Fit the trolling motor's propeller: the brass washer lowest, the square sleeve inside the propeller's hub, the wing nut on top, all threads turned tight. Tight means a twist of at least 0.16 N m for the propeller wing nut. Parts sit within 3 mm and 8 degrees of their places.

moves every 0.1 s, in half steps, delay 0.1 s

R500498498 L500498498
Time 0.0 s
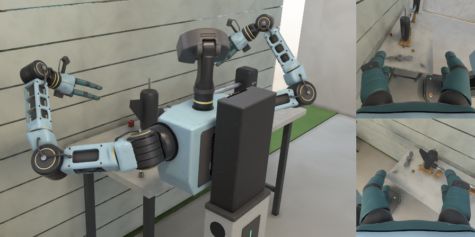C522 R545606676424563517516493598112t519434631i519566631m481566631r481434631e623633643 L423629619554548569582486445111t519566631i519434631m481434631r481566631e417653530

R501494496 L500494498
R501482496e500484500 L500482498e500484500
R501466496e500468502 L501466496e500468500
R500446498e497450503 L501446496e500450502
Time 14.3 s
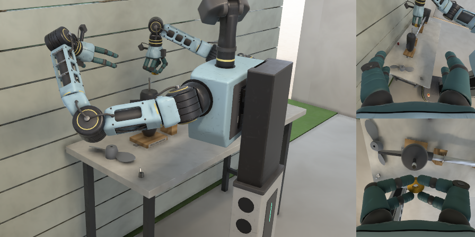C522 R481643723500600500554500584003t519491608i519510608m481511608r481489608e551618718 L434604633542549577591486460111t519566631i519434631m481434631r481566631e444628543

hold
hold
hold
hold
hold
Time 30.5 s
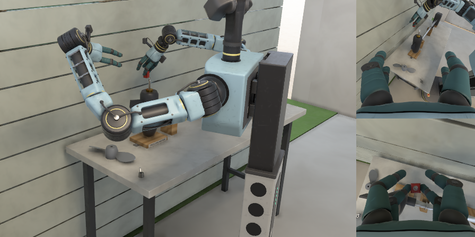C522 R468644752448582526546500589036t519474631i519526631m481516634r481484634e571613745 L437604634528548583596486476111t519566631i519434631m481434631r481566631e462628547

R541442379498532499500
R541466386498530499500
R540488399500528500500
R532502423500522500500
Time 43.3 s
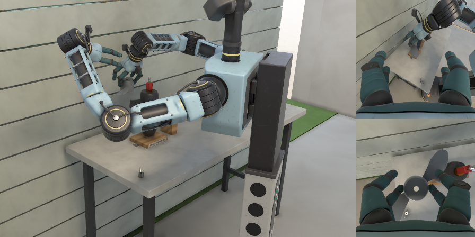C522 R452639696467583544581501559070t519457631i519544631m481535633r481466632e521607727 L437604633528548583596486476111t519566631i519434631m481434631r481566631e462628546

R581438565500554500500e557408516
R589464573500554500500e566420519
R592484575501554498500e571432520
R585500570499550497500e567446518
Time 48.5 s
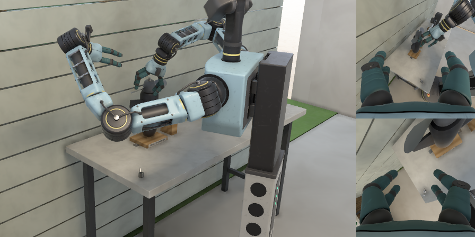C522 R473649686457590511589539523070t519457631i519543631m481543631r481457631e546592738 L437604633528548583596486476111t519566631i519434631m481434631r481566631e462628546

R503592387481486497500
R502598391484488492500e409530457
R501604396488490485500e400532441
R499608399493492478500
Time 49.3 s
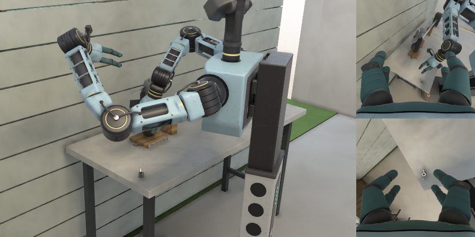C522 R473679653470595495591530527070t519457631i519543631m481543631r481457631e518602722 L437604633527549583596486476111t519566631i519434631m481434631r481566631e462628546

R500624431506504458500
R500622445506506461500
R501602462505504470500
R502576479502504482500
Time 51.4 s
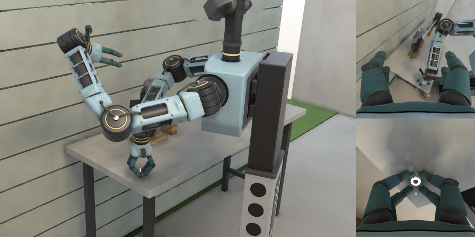C522 R473721640500600500596500528013t519484629i519513627m481513628r481487627e504628698 L437604633528548583596486476111t519566631i519434631m481434631r481566631e462628546

hold
Rt500505500i500497501m500497501r500503501
Rr500504501
hold
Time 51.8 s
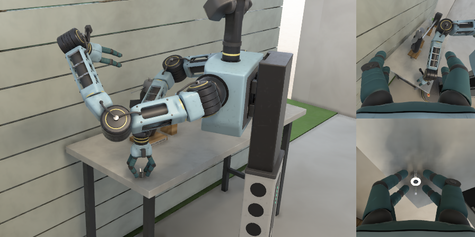C522 R473721640500600500596500528027t519478631i519522631m481522631r481478631e504628698 L437604633528548583596486476111t519566631i519434631m481434631r481566631e462628546

Rt500505500i500495500m500495500r500505500
Rt500505500i500495500m500495500r500506500
Rt500505500i500495500m500495500r500506500
Rt500505500i500495500m500495500r500505500
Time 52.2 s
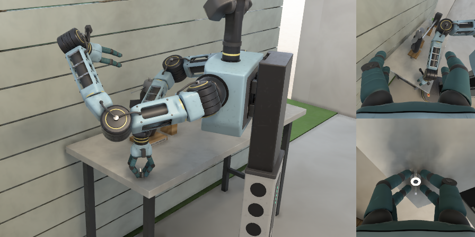C522 R473721640500600500596500528014t519485631i519516631m481516631r481484631e504628698 L437604633528548583596486476111t519566631i519434631m481434631r481566631e462628546

Rt500505500i500495500m500495500r500506500
Rt500505500i500495500m500495500r500506500
Rt500505500i500495500m500495500r500506500
R502496501t500501500i500497500m500494500r500506500
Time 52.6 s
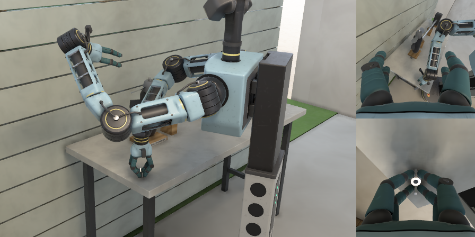C522 R473721640500600500596500528003t519491631i519511631m481511631r481490631e504628698 L437604633528548583596486476111t519566631i519434631m481434631r481566631e462628546

R503484502501500503500t500503499i500495498m500495498r500505498
R502468504498498506500t500508496i500487494m500488494r500512494
R504438512498496518500t500513493i500481489m500481489r500519489
R506408523497492529500i500480489m500481489r500519489
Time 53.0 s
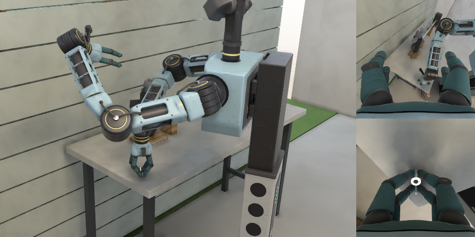C522 R473719640499600500596501528001t519492631i519509631m481509632r481492632e505627699 L437604633528548583596486476111t519566631i519434631m481434631r481566631e462628546

R509386537496490538500i500481490
R513376549499488542500
R514372559499488542500
R512372565501488539500e564414585
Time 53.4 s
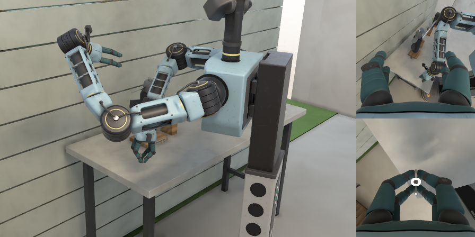C522 R473704645481598498593518532000t519493630i519509631m481508631r481493631e508615710 L437604633528548583596486476111t519566631i519434631m481434631r481566631e462628546

R512374570501488534500e575420583
R511376574502488530500e588426581
R512378577503488524500e597434575
R511380581503490517500e608442573
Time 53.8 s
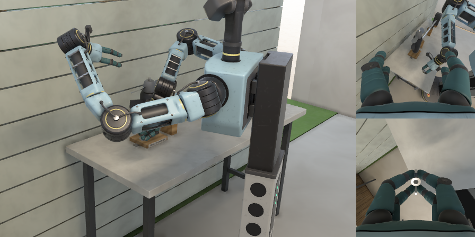C522 R474686654464593496586535537000t519493630i519509631m481508631r481493631e519602723 L437604633528548583596486476111t519566631i519434631m481434631r481566631e462628546

R511384586505490511500e613452565
R510386590505490503500e616462557
R510390595508488496500
R509394599508488488500
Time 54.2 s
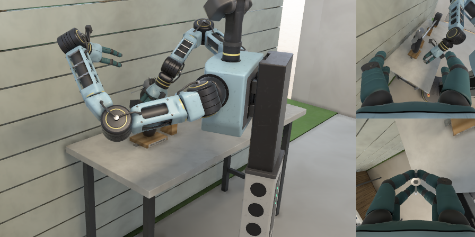C522 R475665668455589495579542543000t519493630i519509631m481508631r481493631e536594734 L437604633528548583596486476111t519566631i519434631m481434631r481566631e462628546

R509400604508488481500
R509406611506488476500
R509418618506488468500
R509430625507488464500
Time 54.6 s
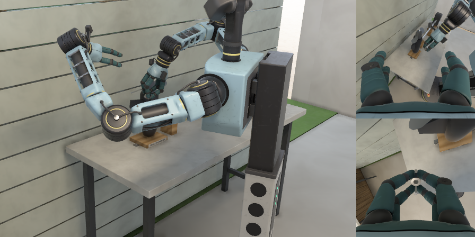C522 R476649684462592496580534550000t519493630i519509631m481508631r481493631e552592740 L437604633528548583596486476111t519566631i519434631m481434631r481566631e462628546

R510444631506486458500
R510454631507486457500e496490495
R511466622507488457500
R509478606505490463500
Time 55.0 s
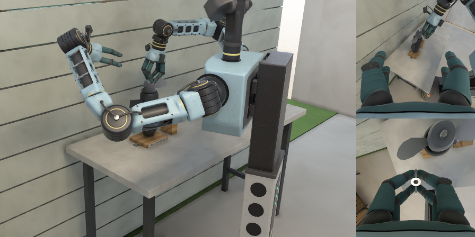C522 R478641702479598498581519556000t519493630i519509631m481508631r481493631e556592741 L437604633527548583596486476111t519566631i519434631m481434631r481566631e462628546

R508492579503494473500
R505502554
hold
R503504514502500497500
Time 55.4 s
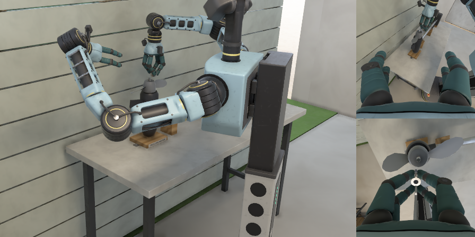C522 R479638719498600499580502560000t519493630i519509631m481508631r481493631e554591740 L437604634527548583596486476111t519566631i519434631m481434631r481566631e462628546

R502500504
hold
hold
hold
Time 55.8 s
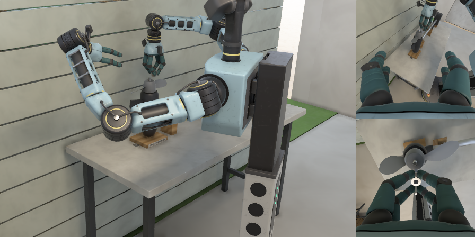C522 R479638721500600500580501560000t519493630i519509631m481508631r481493631e554592740 L437604633527548583596486476111t519566631i519434631m481434631r481566631e462628546

hold
hold
hold
R502498497
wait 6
R496502507
R487506516
R478510526
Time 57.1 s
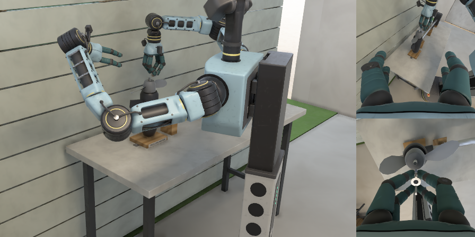C522 R479638721500600500580500560000t519493630i519509631m481508631r481493631e553592740 L437604633528548583596486476111t519566631i519434631m481434631r481566631e462628546

R474514533
R478516526
R486514517
R496510507
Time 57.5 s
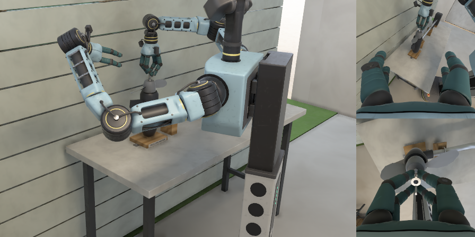C522 R475641725500600499580500560000t519493630i519509631m481508631r481493631e551592740 L437604634527548583596486476111t519566631i519434631m481434631r481566631e462628546

hold
hold
hold
hold
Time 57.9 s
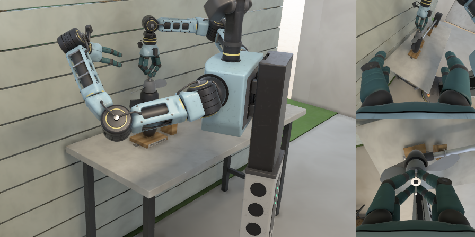C522 R475642726500600500580500560000t519493630i519509631m481508631r481493631e550593740 L437604633527548583596486476111t519566631i519434631m481434631r481566631e462628546

R501500498
R501504498
R503510499
R503514499
R503514499
R501514498
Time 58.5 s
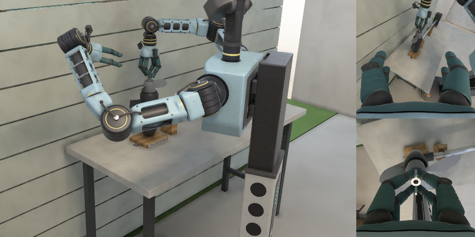C522 R475643726500600500580500560000t519493630i519509631m481508631r481493631e550593740 L437604633528548583596486476111t519566631i519434631m481434631r481566631e462628546

R502512497
R504510498
R501498498t500510495
hold
